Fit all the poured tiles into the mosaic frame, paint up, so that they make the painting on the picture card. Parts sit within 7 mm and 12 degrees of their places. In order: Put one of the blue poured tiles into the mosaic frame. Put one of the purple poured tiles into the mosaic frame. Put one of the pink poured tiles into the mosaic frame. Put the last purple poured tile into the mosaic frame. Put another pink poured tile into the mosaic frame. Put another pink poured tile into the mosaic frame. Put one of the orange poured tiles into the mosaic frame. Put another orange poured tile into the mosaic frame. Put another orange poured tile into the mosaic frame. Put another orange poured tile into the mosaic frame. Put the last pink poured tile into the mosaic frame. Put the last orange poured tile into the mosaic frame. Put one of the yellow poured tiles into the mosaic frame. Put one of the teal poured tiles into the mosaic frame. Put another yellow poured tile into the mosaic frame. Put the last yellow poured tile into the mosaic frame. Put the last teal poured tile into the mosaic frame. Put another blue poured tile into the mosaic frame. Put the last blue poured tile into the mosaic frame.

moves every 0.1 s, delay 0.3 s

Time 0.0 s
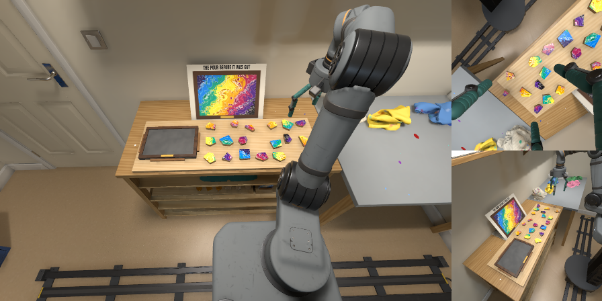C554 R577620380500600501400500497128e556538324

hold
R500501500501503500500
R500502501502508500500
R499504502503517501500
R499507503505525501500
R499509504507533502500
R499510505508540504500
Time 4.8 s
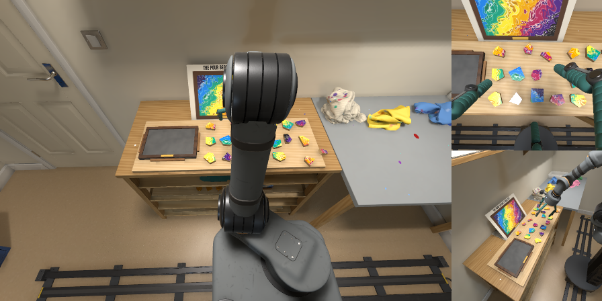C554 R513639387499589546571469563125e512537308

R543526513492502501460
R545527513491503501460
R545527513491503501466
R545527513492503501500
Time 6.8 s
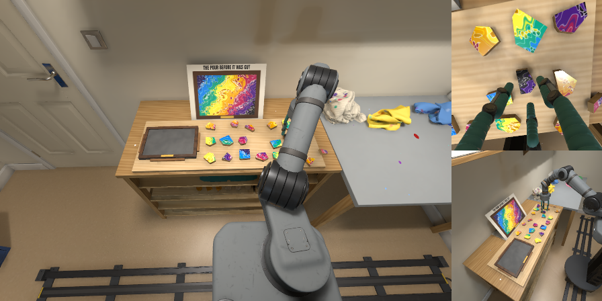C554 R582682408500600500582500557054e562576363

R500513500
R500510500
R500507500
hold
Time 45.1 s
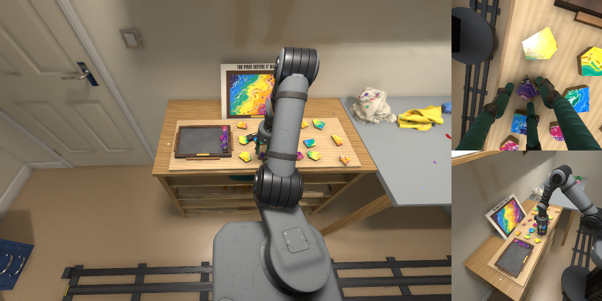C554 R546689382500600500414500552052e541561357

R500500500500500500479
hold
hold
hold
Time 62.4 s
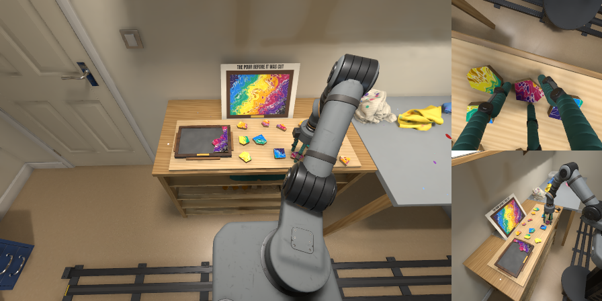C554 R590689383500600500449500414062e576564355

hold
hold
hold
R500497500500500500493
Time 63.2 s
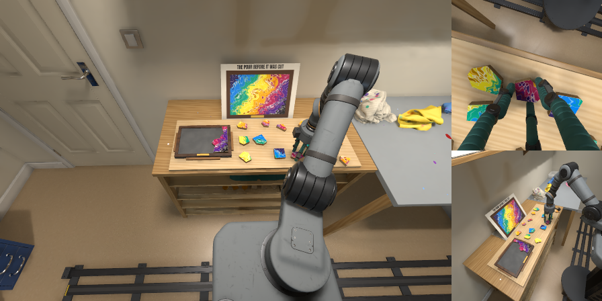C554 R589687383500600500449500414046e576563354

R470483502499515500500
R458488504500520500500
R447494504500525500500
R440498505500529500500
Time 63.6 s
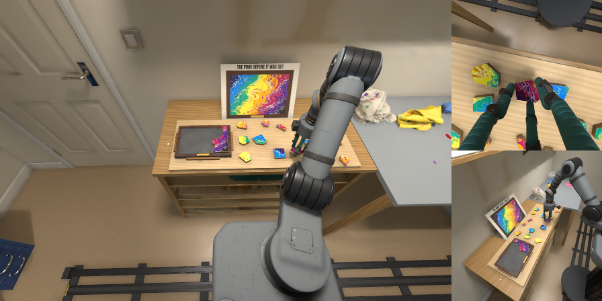C554 R582678383500600500437500422046e568556351

R438500505499531500500
R438500504499531500500
R438500505500531500500
R438500505501531500500
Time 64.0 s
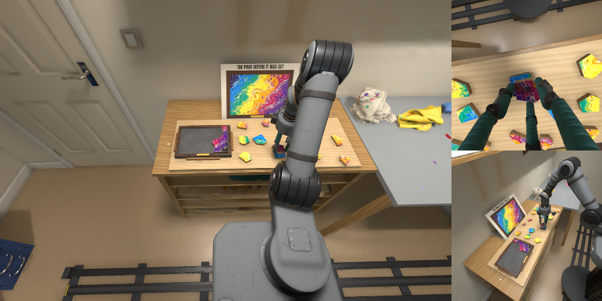C554 R556676385500600500411500455046e550554352

R438500504501530501500
R438500505501530501500
R438500505500531500500
R438500505500531500500
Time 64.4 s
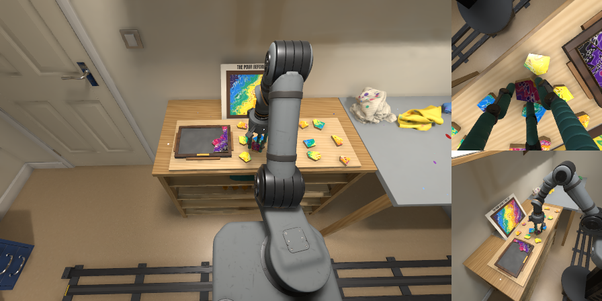C554 R529676387500600500400500500046e529555352

R438501505501531500500
R440501505501530500500
R446502504501527500500
R456505503501522501500
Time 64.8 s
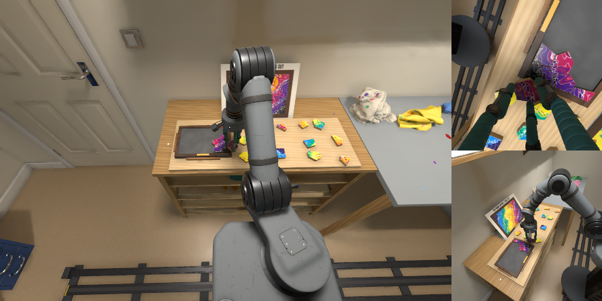C554 R501676389500600500411501546046e510559351

R469508503501515501500
R481508502501510501500
R492504501
R498501500500501500500
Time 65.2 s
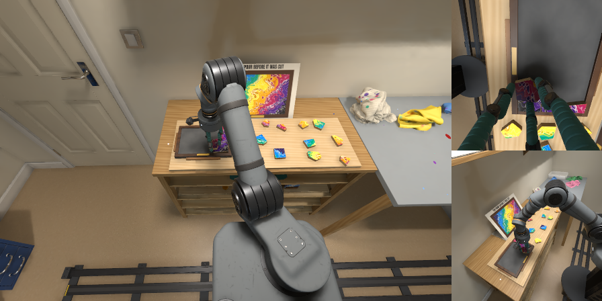C554 R480679390500600500433500574046e497564350

hold
hold
hold
hold
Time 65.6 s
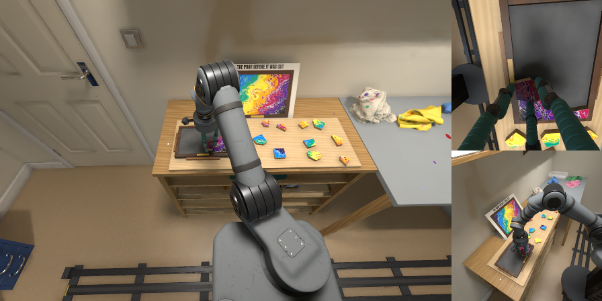C554 R478680391500600500435500576046e495566351

R501500500
R501500501
hold
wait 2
R499501499
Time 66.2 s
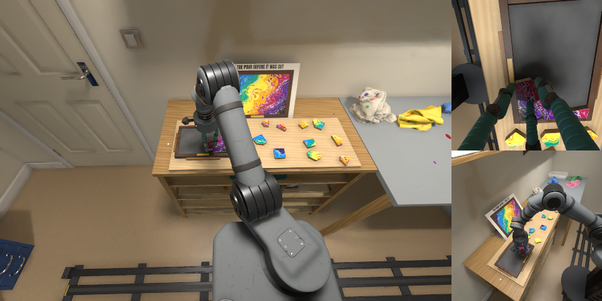C554 R479680391500600500435500576046e495566351

R498502498501500501500
R498504499
R499505499
R499505500
R500504500
R500503500
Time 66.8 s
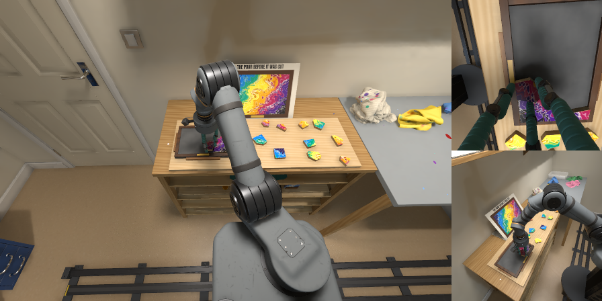C554 R478681390499600501435499576046e495566351

R501502499
R502502499
hold
hold
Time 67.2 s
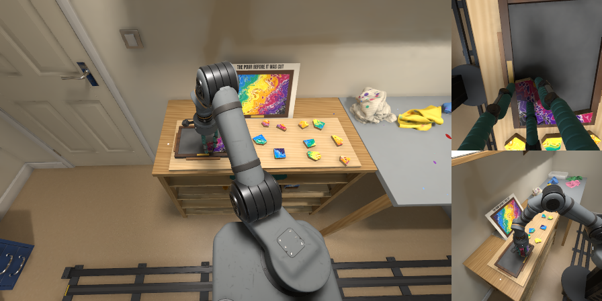C554 R478683390499600501435499576046e494567351

R500501500
hold
R500500500
hold
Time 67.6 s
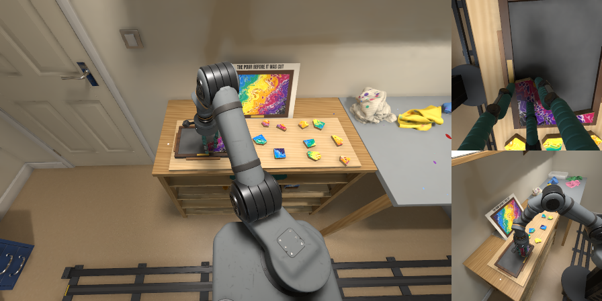C554 R478683390499600501435499576046e495567351

R500500500500500500513
R500500500
hold
hold
hold
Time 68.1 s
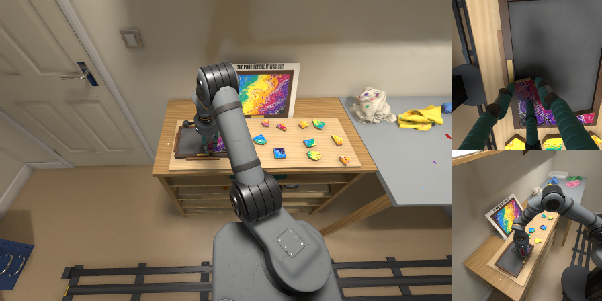C554 R478683390499600501435499576052e495567351

hold
R500498500
R500491500
R502486501
R506487505500499500500
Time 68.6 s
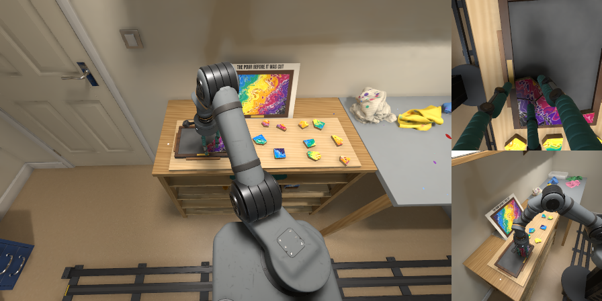C554 R478683390499600501435499576059e495567351

R511492511500497500500
R519495521501494500500
R528496528501493500500
R535498534500492500500
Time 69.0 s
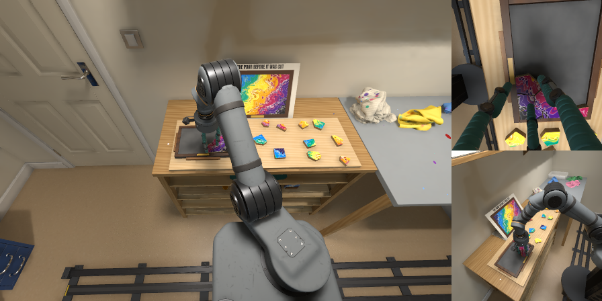C554 R480678392499600501434499575059e497564351

R538500538500490500500
R539501540501489500500
R539500540501490500500
R539500540501490500500
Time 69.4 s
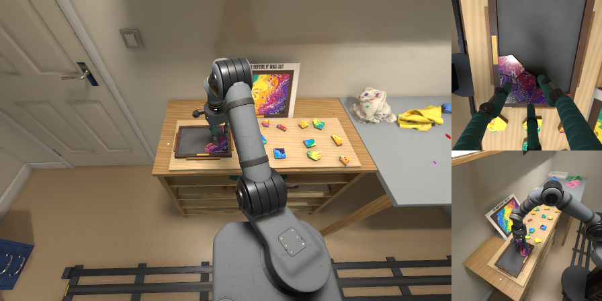C554 R493676405499600502426499567059e508569359

R538502539501490500500
R533505535502491500500
R527508529502493500500
R518511520501495500500
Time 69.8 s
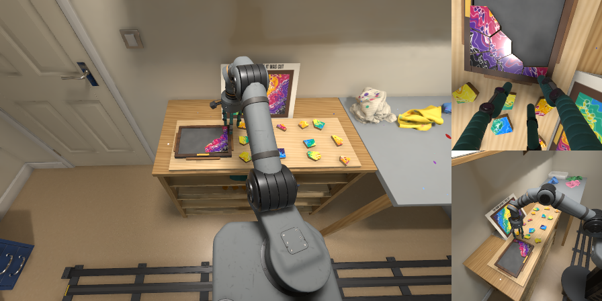C554 R511677422499600502416499554059e521581369

R511512513501497500500
R505507507
hold
hold
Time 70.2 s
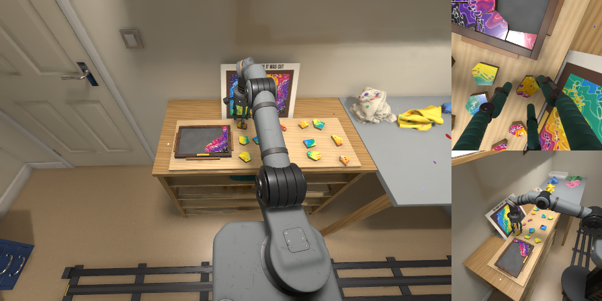C554 R521681433499600502411498545059e528595374

hold
hold
R499505500
R499510500
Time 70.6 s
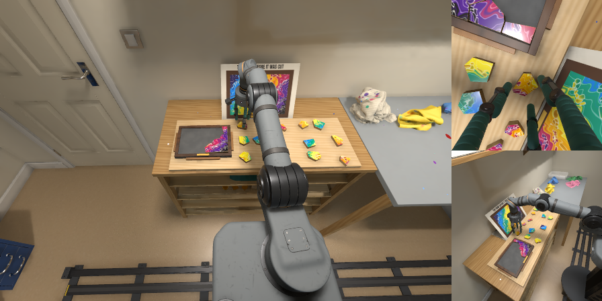C554 R522682434499600503411498545059e528596374

R499513500
R500514501
R500511500
R500507501
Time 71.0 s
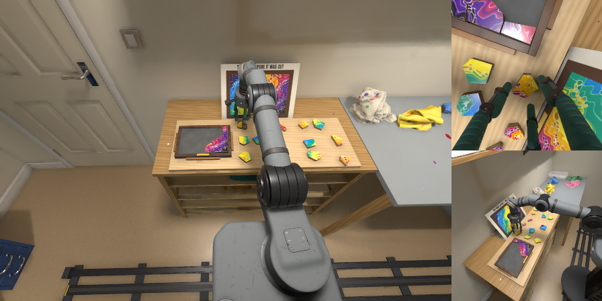C554 R522685434499600503411498545059e528598374

R500503501
hold
hold
R500500500500500500479
